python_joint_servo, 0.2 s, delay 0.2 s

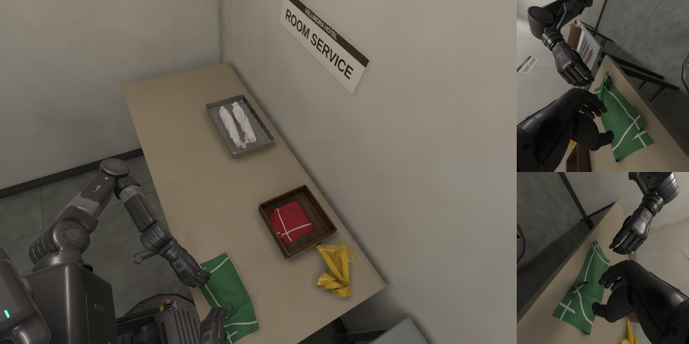R joints 21 45 -40 137 51 -65 -39, 327 -81 894, 46 6 -89, -6 100 4, 37, tips 15 21 124, 21 73 126, 4 73 125, -13 73 122, -27 75 109. L joints 38 61 -64 143 39 -50 -15, 307 107 893, 47 -2 -88, -5 100 -5, 38, tips 15 -21 124, 21 -73 125, 4 -73 125, -13 -74 121, -27 -75 110. Torso joints 308. Base. Camera 341 -154 1875, 28 49 -82, 92 -39 8
right.servo_j([0.375, 0.783, -0.697, 2.399, 0.896, -1.138, -0.678])
right.gripper.move(0.037)
right.move_thumb(0.015, 0.021, 0.124)
right.move_index(0.021, 0.073, 0.126)
right.move_middle(0.004, 0.073, 0.125)
right.move_ring(-0.013, 0.073, 0.122)
right.move_little(-0.027, 0.075, 0.109)
left.servo_j([0.658, 1.071, -1.120, 2.504, 0.689, -0.877, -0.266])
left.gripper.move(0.038)
left.move_thumb(0.015, -0.021, 0.124)
left.move_index(0.021, -0.073, 0.125)
left.move_middle(0.004, -0.073, 0.125)
left.move_ring(-0.013, -0.074, 0.121)
left.move_little(-0.027, -0.075, 0.110)
torso.move(0.308)
base.move(0.000, 0.000, 0.000)

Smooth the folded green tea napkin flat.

right.servo_j([0.382, 0.775, -0.700, 2.383, 0.911, -1.140, -0.679])
right.gripper.move(0.043)
right.move_thumb(0.015, 0.017, 0.124)
right.move_index(0.021, 0.077, 0.126)
right.move_middle(0.004, 0.077, 0.125)
right.move_ring(-0.013, 0.078, 0.122)
right.move_little(-0.027, 0.080, 0.109)
left.servo_j([0.664, 1.065, -1.120, 2.492, 0.718, -0.870, -0.269])
left.move_index(0.021, -0.072, 0.125)
left.move_ring(-0.012, -0.073, 0.121)
